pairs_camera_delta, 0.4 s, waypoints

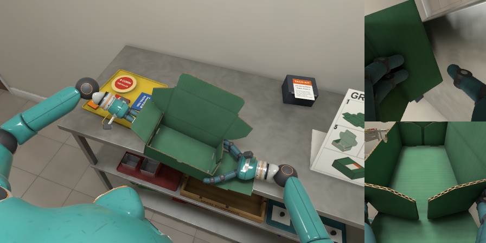R 108 129 830, -93 -18 34, 35 -76 55, 126, tips 0 -84 140, 12 78 143, -12 76 145. L -124 22 845, 77 55 33, -39 0 92, 58, tips 0 40 145, 12 -38 146, -12 -32 146. Base. Camera 1633, 0 -62 -79

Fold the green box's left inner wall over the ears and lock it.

R: position x=-7 y=-2 z=+1 rotation rx=+0.2 ry=-0.4 rz=-0.2 grip=-1 thumb thumb_x=+0 thumb_y=+40 thumb_z=+11 index index_x=+0 index_y=-34 index_z=+9 middle middle_x=+0 middle_y=-33 middle_z=+8 | L: position x=+25 y=+14 z=+7 rotation rx=+14.4 ry=-16.8 rz=+19.1 grip=+8 thumb thumb_x=+0 thumb_y=+0 thumb_z=+0 index index_x=+0 index_y=-3 index_z=+1 middle middle_x=+0 middle_y=-15 middle_z=+2 | base forward=+0 left=+0 turn_left=+0.0
